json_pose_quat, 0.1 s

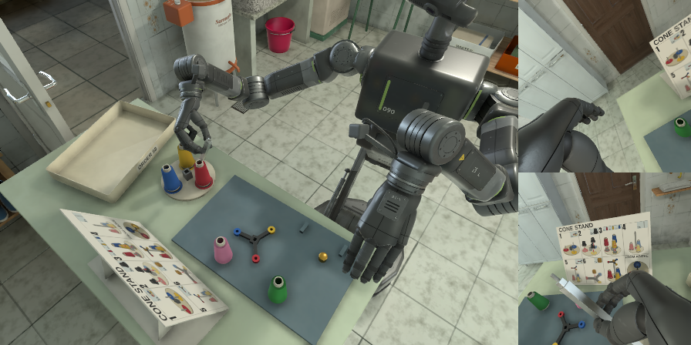R 498 -413 258, 9 73 -67, 96 -25 -14, 8, tips 15 35 124, 24 58 125, 7 59 125, -10 43 56, -22 42 50. L 603 71 380, 0 0 -100, -100 0 0, 96, tips 15 12 123, 21 -106 124, 4 -106 125, -13 -107 122, -28 -104 102. Camera 938 78 941, -51 -36 -78, -56 83 -1
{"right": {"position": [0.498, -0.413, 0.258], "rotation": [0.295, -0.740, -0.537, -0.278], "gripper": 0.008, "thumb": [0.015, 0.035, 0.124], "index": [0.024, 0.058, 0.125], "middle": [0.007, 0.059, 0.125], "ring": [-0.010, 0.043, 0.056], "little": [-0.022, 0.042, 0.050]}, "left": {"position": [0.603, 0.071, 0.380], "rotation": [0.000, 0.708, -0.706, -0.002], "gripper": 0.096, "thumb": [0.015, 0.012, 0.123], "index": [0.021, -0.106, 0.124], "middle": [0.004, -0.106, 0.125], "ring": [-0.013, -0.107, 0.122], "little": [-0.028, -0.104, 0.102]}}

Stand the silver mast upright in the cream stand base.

{"right": {"position": [0.508, -0.469, 0.260], "rotation": [0.344, -0.732, -0.490, -0.324], "gripper": 0.000, "thumb": [0.016, 0.052, 0.119], "index": [0.023, 0.050, 0.123], "middle": [0.006, 0.050, 0.122], "ring": [-0.010, 0.044, 0.055]}, "left": {"rotation": [0.001, 0.708, -0.706, -0.002]}}
